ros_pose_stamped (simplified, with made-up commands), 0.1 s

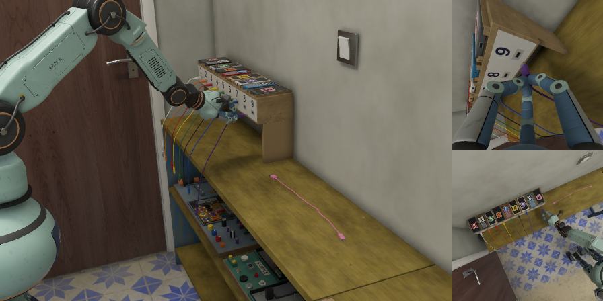R 693 271 939, 84 19 -50, -51 1 -86, 0, tips 0 -7 146, 9 3 147, -6 2 148. Base. Camera 10 -1189 1460, 38 85 -37, 90 -43 -5
pose: {position: {x: 0.6931, y: 0.2713, z: 0.9394}, orientation: {x: -0.642, y: 0.583, z: -0.288, w: 0.406}}
gripper: {position: 0.0000}
thumb: {thumb_x: 0.0000, thumb_y: -0.0067, thumb_z: 0.1457}
index: {index_x: 0.0090, index_y: 0.0031, index_z: 0.1473}
middle: {middle_x: -0.0059, middle_y: 0.0024, middle_z: 0.1478}
base: {forward: 0.0000, left: 0.0000, turn_left: 0.000}

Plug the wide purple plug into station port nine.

pose: {position: {x: 0.6976, y: 0.2711, z: 0.9394}, orientation: {x: -0.642, y: 0.583, z: -0.289, w: 0.407}}
thumb: {thumb_x: 0.0000, thumb_y: -0.0028, thumb_z: 0.1438}
index: {index_x: -0.0008, index_y: -0.0003, index_z: 0.1423}
middle: {middle_x: 0.0040, middle_y: -0.0027, middle_z: 0.1419}
